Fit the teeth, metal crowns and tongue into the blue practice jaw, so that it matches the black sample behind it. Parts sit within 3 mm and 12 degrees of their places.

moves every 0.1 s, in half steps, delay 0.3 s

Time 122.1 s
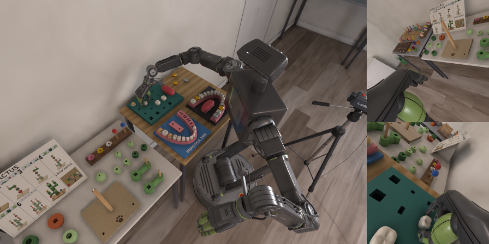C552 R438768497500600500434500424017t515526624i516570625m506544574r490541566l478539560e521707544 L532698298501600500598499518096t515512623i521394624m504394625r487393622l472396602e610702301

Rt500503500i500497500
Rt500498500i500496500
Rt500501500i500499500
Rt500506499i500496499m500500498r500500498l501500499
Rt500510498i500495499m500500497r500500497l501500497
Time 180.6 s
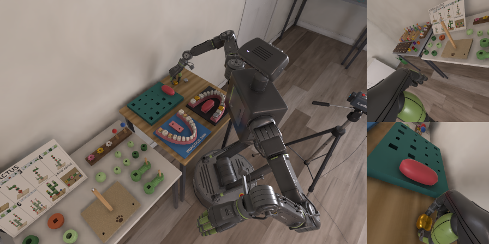C552 R487775555499600500411500454015t515526624i516568625m507543567r490540560l479540554e573691564 L532698299501600500598499518096t515512623i521394624m504394625r487393622l472396602e610701301

R502436487500452500500m500501498r499501499l500501499
R504440476500440500500
R505450467500436500500e476508500
R507466454498434499500m500501499r500502499l500501499e467508499
R510480446498436499500
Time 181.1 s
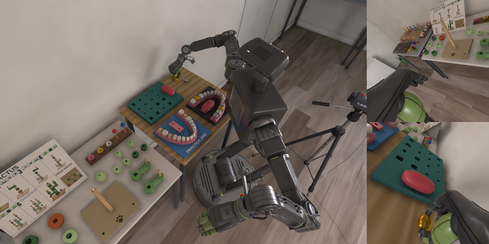C552 R488764554499600500422499438015t515526624i515568626m507544564r490541557l479540552e575691564 L532698299501600500598499518096t515512623i521394624m504394625r487393622l472396602e610701301

R512490440500436500500
R513498439500436500500
R513498439500434500500
R513500439501434498500
R513500439499436497500
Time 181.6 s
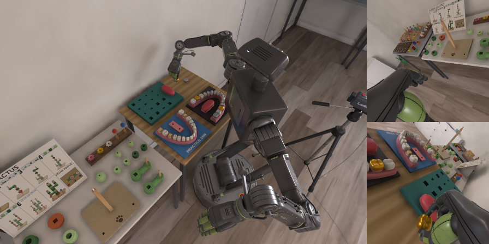C552 R490756540499600499476499403016t515526624i515568626m507545562r490543556l478542550e564691564 L532698299501600500598499518096t515512623i521394624m504394625r487393622l472396602e610701301

R512498440498436499500
R513498441500436500500
R515498440500436500500
R513498441500436500500
R512500440500436500500
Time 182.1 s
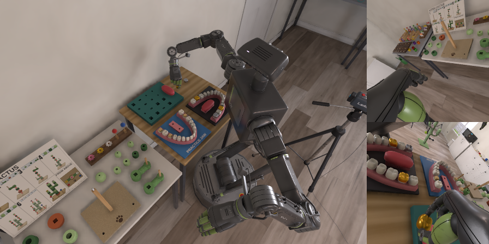C552 R494756524500600499536499407016t515526624i515568626m507545562r490543556l478542550e549690561 L532698299501600500598499518096t515512623i521394624m504394625r487393622l472396602e610701301

R512500440500436500500e437490472 Le500502500
R513498441500436500500e437488469
R513498441500436500500e437490464
R515498440498438499500e436492459
R513498441500436500500
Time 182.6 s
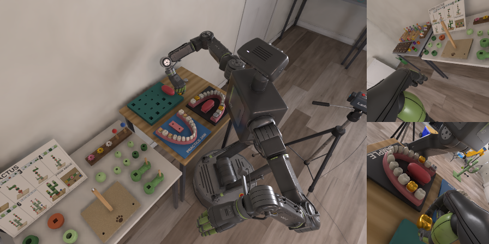C552 R497756509500600499579500439016t515526624i515568626m507545562r490543556l478542550e536688556 L532698298501600500598499518096t515512623i521394624m504394625r487393622l472396602e610701301

R513498441500436500500
R513498441500436500500
R515498442499436502500
R515498442497436501500
R515500440498436499500e444490430
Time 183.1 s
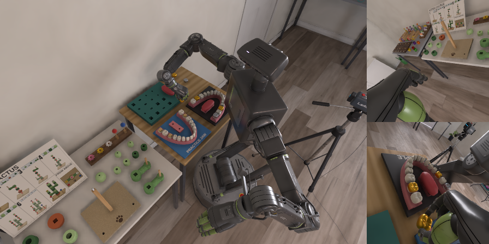C552 R500756491500600500600500501016t515526624i515568626m507545562r490543556l478542550e516686541 L532698298501600500598499518096t515512623i521394624m504394625r487393622l472396602e610701301

R514500437500438500500
R515500440499446502500
R512512455499466502500
R507520476500486500500
R505516493
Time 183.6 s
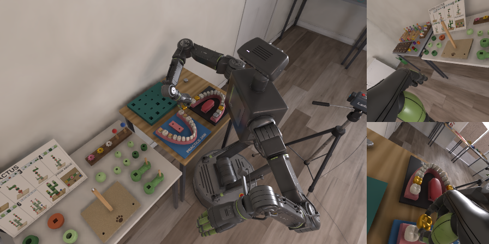C552 R504756474500600500582500557016t515526624i515568626m507545562r490543556l478542550e501685523 L532698298501600500598499518096t515512623i521394624m504394625r487393622l472396602e610701301

hold
hold
R502498501
hold
R501504503500502500500
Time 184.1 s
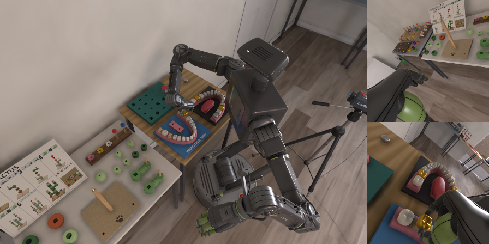C552 R505759469500600500576500565016t515526624i515568626m507545562r490543556l478542550e499687518 L532698298501600500598499518096t515512623i521394624m504394625r487393622l472396602e610701301

R501508503500504500500
R502510504
R502510504
R501510503
R502510501
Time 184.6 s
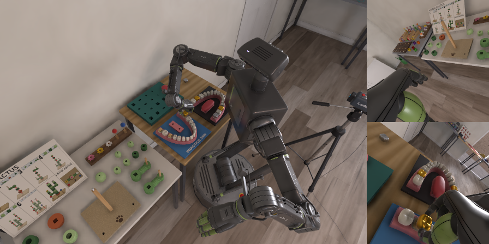C552 R505761469500600500577500564016t515526624i515568626m507545562r490543556l478542550e499688518 L532698298501600500598499518096t515512623i521394624m504394625r487393622l472396602e610701301

R502510501
R502510501
R502510501
R501510503
R501508503
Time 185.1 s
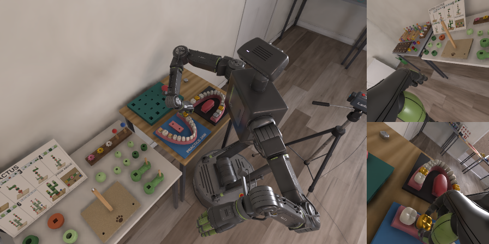C552 R505763469500600500577500564016t515526624i515568626m507545562r490543556l478542550e499690518 L532698298501600500598499518096t515512623i521394624m504394625r487393622l472396602e610701301

R502506501
hold
R501498503
hold
hold
hold
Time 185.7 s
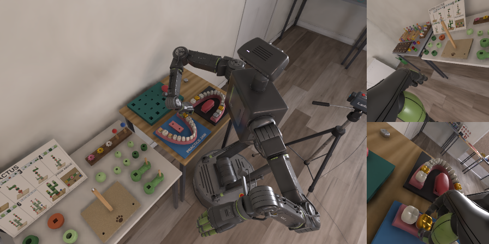C552 R505765469500600500577500564016t515526624i515568625m507545562r490543556l478542550e499691518 L532698298501600500598499518096t515512623i521394624m504394625r487393622l472396602e610701301

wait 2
R502498501t500506499i501493499
Rt500501500i500499500
R502496501t500498500i500502500
R502492501t500496500i500504500
R501476503t500493500i500507500m500499502r500499502l500499501
R502460508499502502500m500498507r500498504l501498505
R497458532500518500500m500499508r500499503l500499504
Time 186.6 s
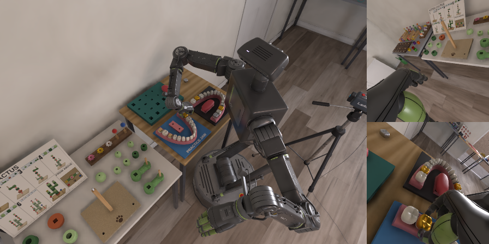C552 R505765469500600500577500564018t515525624i515570626m507545562r490543556l478542550e499691518 L532698298501600500598499518096t515512623i521394624m504394625r487393622l472396602e610701301

R490466556500536500500m500499507r500499506l501498504
R488478564500552500500m500500505l500499505
R490492561500560500500m500500504r500500504e551494571
R489498558500564500500r500500502e552498565
R490498556500566500500r500500502e554500559
